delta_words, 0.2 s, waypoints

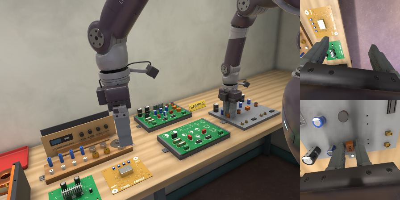R 328 464 901, 0 100 0, 47 0 -88, 27. L -90 247 453, 0 100 0, 15 0 -99, 94. Base. Camera 482, -4 36 93, 99 11 0

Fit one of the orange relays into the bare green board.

R left 1 tipaway 0 L right 0 B500500500
